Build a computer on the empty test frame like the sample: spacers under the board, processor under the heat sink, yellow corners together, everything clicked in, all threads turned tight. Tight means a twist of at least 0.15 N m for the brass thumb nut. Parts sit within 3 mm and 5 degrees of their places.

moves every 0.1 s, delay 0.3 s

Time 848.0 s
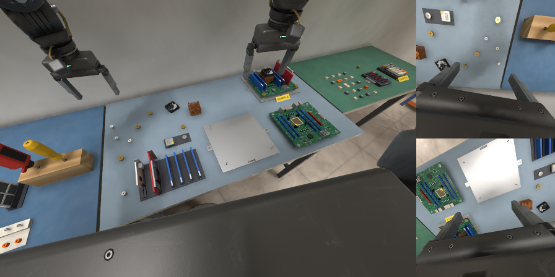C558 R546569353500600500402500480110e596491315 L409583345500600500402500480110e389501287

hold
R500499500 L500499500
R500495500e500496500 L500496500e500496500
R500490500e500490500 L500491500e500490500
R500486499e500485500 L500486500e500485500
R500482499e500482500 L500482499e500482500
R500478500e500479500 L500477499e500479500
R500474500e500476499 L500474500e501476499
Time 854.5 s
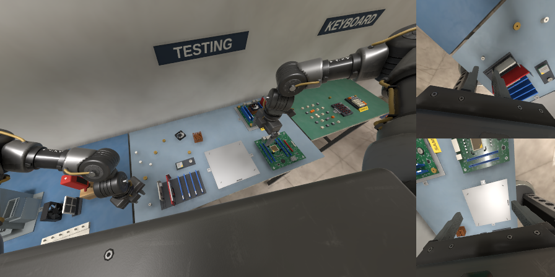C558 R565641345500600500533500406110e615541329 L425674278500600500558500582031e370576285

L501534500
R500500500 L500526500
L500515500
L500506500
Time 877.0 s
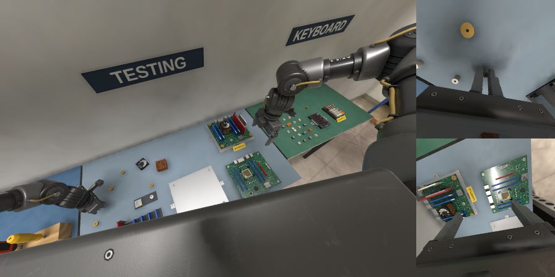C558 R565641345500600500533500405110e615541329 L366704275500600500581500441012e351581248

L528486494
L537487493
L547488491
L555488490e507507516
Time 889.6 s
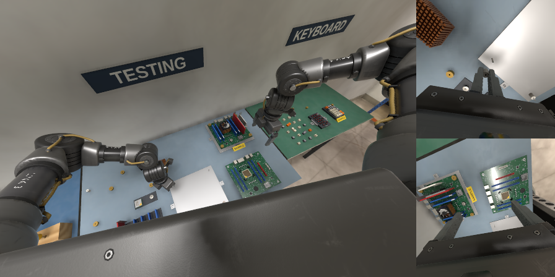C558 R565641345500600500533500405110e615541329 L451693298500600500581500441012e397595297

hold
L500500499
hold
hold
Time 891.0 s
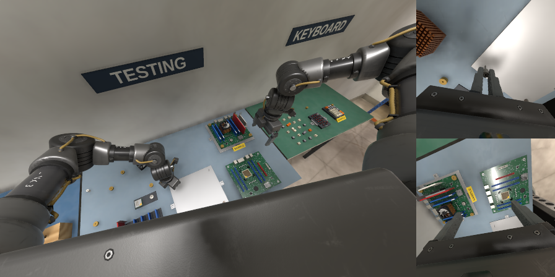C558 R565641345500600500533500405110e615541329 L455696300500600500581500441012e400597298

L500506500
L500506500
L500505500
L500505500
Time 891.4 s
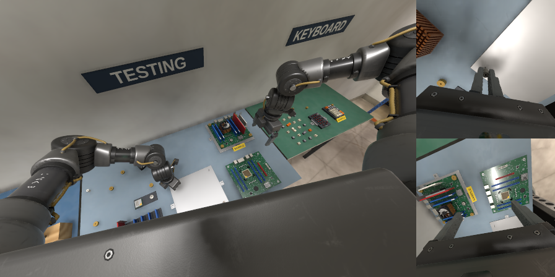C558 R565641345500600500533500405110e615541329 L455699300500600500581500441012e401598297

L500506500
L500506500
L500506500
L500505500
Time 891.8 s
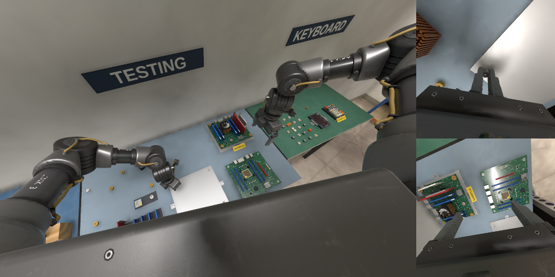C558 R565641345500600500533500405110e615541329 L455701300500600500581500441012e401600296

hold
hold
L500501500500500500512
hold
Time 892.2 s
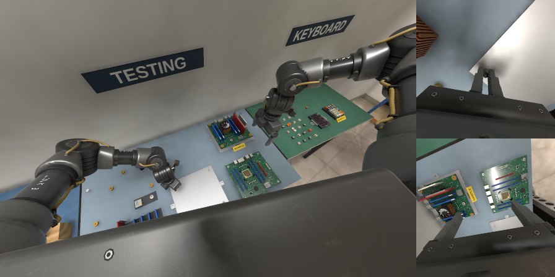C558 R565641345500600500533500405110e615541330 L454703300500600500581500441012e402601296

L500500500
hold
hold
hold
L499494500
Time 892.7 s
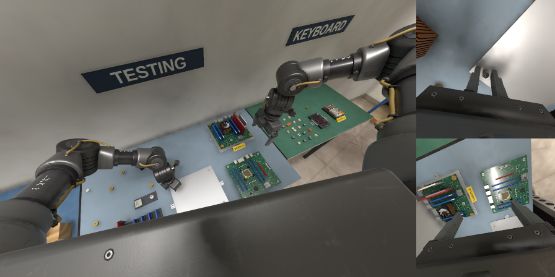C558 R565641345500600500533500405110e615541329 L455703300500600500581500441024e402601295

L499487500
L495481500
L490480499
L482485499
L474492498
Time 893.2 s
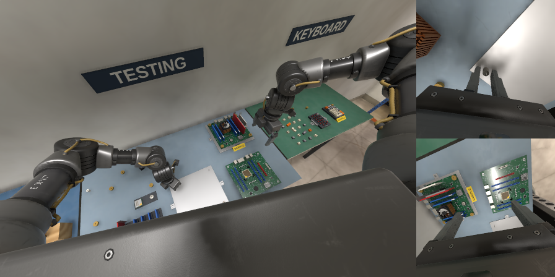C558 R565641345500600500533500405110e615541329 L454700300500600500581500441024e400599296

L464497498
L456499497500499501508
L448500497e460485478
L443501497500500500500e458483474
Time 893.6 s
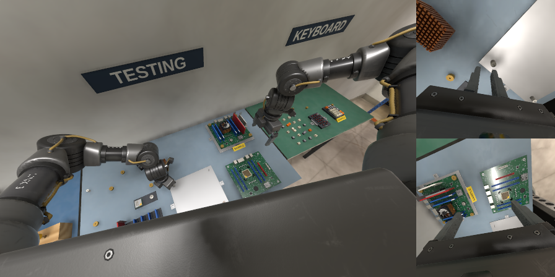C558 R565641345500600500533500405110e615541329 L447694300500600500581500441024e393595295

L439501497
L439501496
L440501496
L439501496
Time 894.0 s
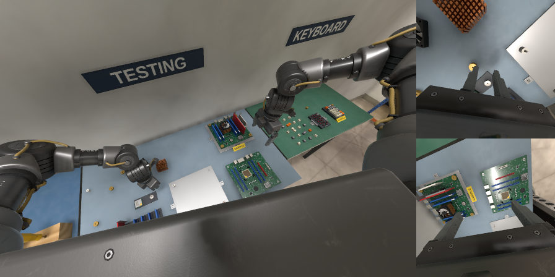C558 R565641345500600500533500405110e615541329 L427694299499600500581501442032e378589286

L439501497
L439501497
L440501496e482486476
L439501496
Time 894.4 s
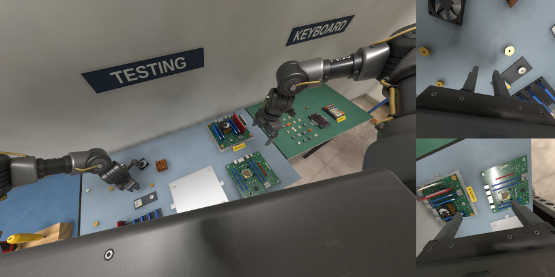C558 R565641345500600500533500405110e616541329 L402695297500600500581500442032e363583273

L440500497
L440500497
L440501497
L444501497
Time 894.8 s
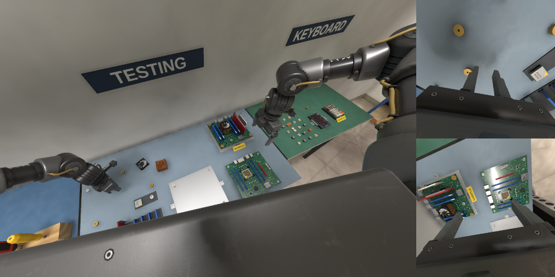C558 R565641345500600500533500405110e615541329 L374695295500600500581500442032e354577260

L450501497
L458501498
L467502498
L476503498
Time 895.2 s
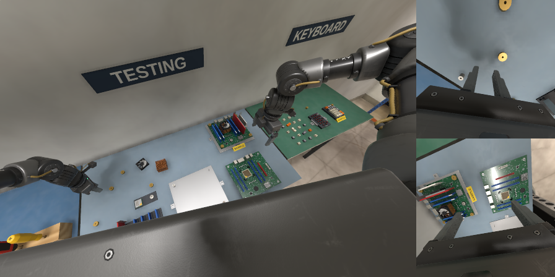C558 R565641345500600500533500405110e616541330 L352696294500600500581500442032e353577257

L485505499
L492506500
L497505500
L500503500
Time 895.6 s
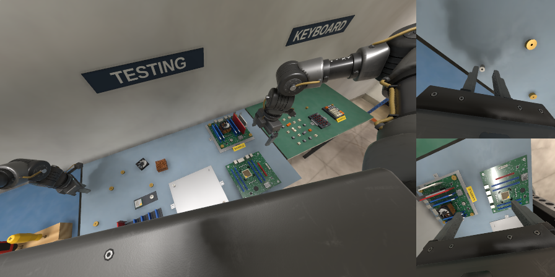C558 R565641345500600500533500405110e616541329 L338697293500600500581500442032e353578257

L501502500
hold
L500500500
hold
